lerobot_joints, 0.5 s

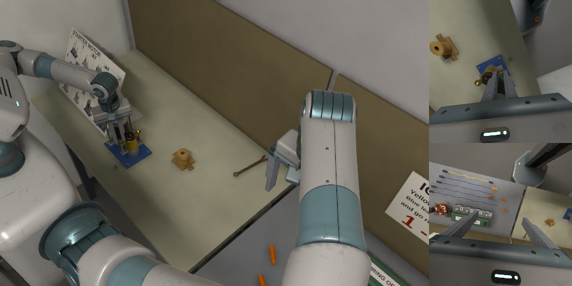R joints -7 122 26 114 -54 91 -146, 424 -428 537, 0 0 -100, 0 100 0, 128. L joints 63 63 -82 128 70 -84 134, 441 316 135, 0 0 -100, -93 36 0, 17. Torso joints 881. Base. Camera 11 -585 1202, 47 45 -76, 69 -72 1
{"right_j1.pos": -6.6, "right_j2.pos": 122.1, "right_j3.pos": 25.7, "right_j4.pos": 114.4, "right_j5.pos": -53.9, "right_j6.pos": 91.1, "right_j7.pos": -146.0, "right_grip.pos": 100, "left_j1.pos": 62.8, "left_j2.pos": 63.0, "left_j3.pos": -82.4, "left_j4.pos": 128.2, "left_j5.pos": 69.9, "left_j6.pos": -84.4, "left_j7.pos": 134.3, "left_grip.pos": 13, "t1.pos": 880.8, "forward.pos": 0.0, "left.pos": 0.0, "turn_left.pos": 0.0}

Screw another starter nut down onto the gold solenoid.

{"right_j1.pos": -6.6, "right_j2.pos": 122.1, "right_j3.pos": 25.7, "right_j4.pos": 114.4, "right_j5.pos": -53.9, "right_j6.pos": 91.1, "right_j7.pos": -146.0, "right_grip.pos": 100, "left_j1.pos": 61.5, "left_j2.pos": 62.8, "left_j3.pos": -82.0, "left_j4.pos": 127.7, "left_j5.pos": 69.0, "left_j6.pos": -84.1, "left_j7.pos": 140.9, "left_grip.pos": 13, "t1.pos": 880.8, "forward.pos": 0.0, "left.pos": -0.1, "turn_left.pos": 0.0}
